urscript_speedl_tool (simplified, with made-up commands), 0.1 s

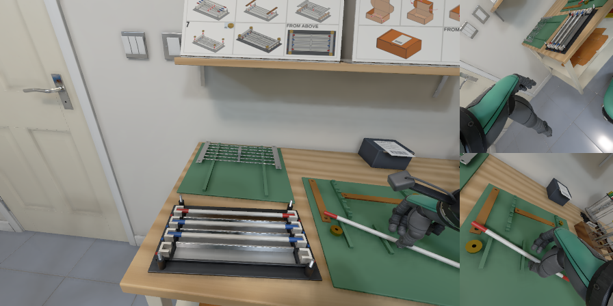R 376 347 275, -4 100 3, 49 -1 87, 24, tips 15 27 124, 24 66 125, 6 66 125, -10 40 66, -21 39 59. L -403 191 49, -1 100 0, -42 -1 -91, 96, tips 15 12 123, 21 -106 124, 4 -106 125, -13 -107 122, -28 -104 102. Base. Head -6 14. Camera 1202, 1 49 87, 100 -3 0

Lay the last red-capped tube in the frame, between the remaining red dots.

right: speedl(in_tool([-0.003, 0.003, 0.008, 0.00, 0.00, 0.00]), a=5)
right: rq_move(191)
right: set_thumb([0.000, 0.000, 0.000])
right: set_index([0.000, 0.000, 0.000])
right: set_middle([0.000, 0.000, 0.000])
right: set_ring([0.000, 0.000, 0.000])
right: set_little([0.000, 0.000, 0.000])
left: speedl(in_tool([0.000, 0.000, 0.000, 0.00, 0.00, 0.00]), a=5)
left: rq_move(0)
left: set_thumb([0.000, 0.000, 0.000])
left: set_index([0.000, 0.000, 0.000])
left: set_middle([0.000, 0.000, 0.000])
left: set_ring([0.000, 0.000, 0.000])
left: set_little([0.000, 0.000, 0.000])
set_base([0.000, 0.000, 0.00])
set_head([0.00, 0.00])
